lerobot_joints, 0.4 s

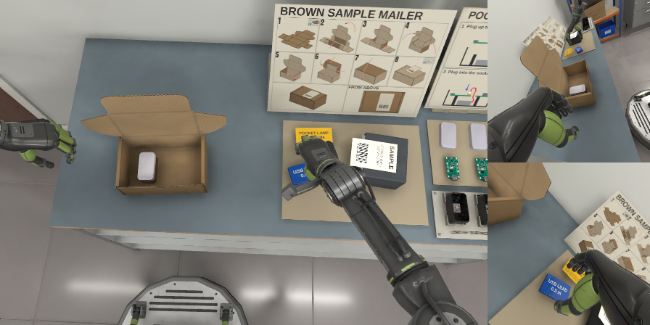R joints 105 73 -125 101 78 -33 19, 504 -373 96, 1 0 -100, 96 26 1, 70, tips 15 4 124, 21 89 125, 4 89 125, -12 89 122, -26 88 109. L joints 65 52 -56 92 102 -76 -30, 482 201 169, -16 -7 -98, -40 92 0, 28, tips 15 -25 124, 21 -68 125, 4 -68 125, -12 -69 122, -27 -71 109. Torso joints 417. Base. Camera 214 -229 1014, 31 1 -95, 2 -100 0
{"right_j1.pos": 105.3, "right_j2.pos": 72.9, "right_j3.pos": -124.5, "right_j4.pos": 100.7, "right_j5.pos": 78.0, "right_j6.pos": -33.3, "right_j7.pos": 19.3, "right_grip.pos": 72, "right_thumb_x.pos": 15.0, "right_thumb_y.pos": 4.4, "right_thumb_z.pos": 124.5, "right_index_x.pos": 20.6, "right_index_y.pos": 88.6, "right_index_z.pos": 125.5, "right_middle_x.pos": 3.5, "right_middle_y.pos": 89.4, "right_middle_z.pos": 125.0, "right_ring_x.pos": -12.2, "right_ring_y.pos": 89.2, "right_ring_z.pos": 121.5, "right_little_x.pos": -26.3, "right_little_y.pos": 87.8, "right_little_z.pos": 109.5, "left_j1.pos": 64.7, "left_j2.pos": 52.0, "left_j3.pos": -56.2, "left_j4.pos": 91.9, "left_j5.pos": 102.1, "left_j6.pos": -76.1, "left_j7.pos": -29.8, "left_grip.pos": 29, "left_thumb_x.pos": 15.3, "left_thumb_y.pos": -25.2, "left_thumb_z.pos": 123.9, "left_index_x.pos": 21.5, "left_index_y.pos": -67.8, "left_index_z.pos": 125.0, "left_middle_x.pos": 4.0, "left_middle_y.pos": -68.3, "left_middle_z.pos": 124.9, "left_ring_x.pos": -12.4, "left_ring_y.pos": -68.9, "left_ring_z.pos": 121.7, "left_little_x.pos": -27.0, "left_little_y.pos": -70.9, "left_little_z.pos": 109.2, "t1.pos": 416.9, "forward.pos": 0.0, "left.pos": 0.0, "turn_left.pos": 0.0}

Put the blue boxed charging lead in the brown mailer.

{"right_j1.pos": 105.9, "right_j2.pos": 76.4, "right_j3.pos": -124.3, "right_j4.pos": 102.5, "right_j5.pos": 79.9, "right_j6.pos": -34.6, "right_j7.pos": 14.9, "right_grip.pos": 100, "right_thumb_x.pos": 15.0, "right_thumb_y.pos": -12.4, "right_thumb_z.pos": 123.5, "right_index_x.pos": 20.6, "right_index_y.pos": 106.3, "right_index_z.pos": 123.7, "right_middle_x.pos": 4.0, "right_middle_y.pos": 106.3, "right_middle_z.pos": 125.5, "right_ring_x.pos": -12.2, "right_ring_y.pos": 105.8, "right_ring_z.pos": 121.8, "right_little_x.pos": -28.3, "right_little_y.pos": 104.7, "right_little_z.pos": 102.5, "left_j1.pos": 64.7, "left_j2.pos": 52.0, "left_j3.pos": -56.2, "left_j4.pos": 91.8, "left_j5.pos": 102.1, "left_j6.pos": -76.1, "left_j7.pos": -29.9, "left_grip.pos": 29, "left_thumb_x.pos": 15.3, "left_thumb_y.pos": -25.3, "left_thumb_z.pos": 123.9, "left_index_x.pos": 21.5, "left_index_y.pos": -67.5, "left_index_z.pos": 125.2, "left_middle_x.pos": 4.1, "left_middle_y.pos": -68.4, "left_middle_z.pos": 124.8, "left_ring_x.pos": -12.4, "left_ring_y.pos": -68.3, "left_ring_z.pos": 121.7, "left_little_x.pos": -27.1, "left_little_y.pos": -71.0, "left_little_z.pos": 109.2, "t1.pos": 416.9, "forward.pos": 0.0, "left.pos": 0.0, "turn_left.pos": 0.0}
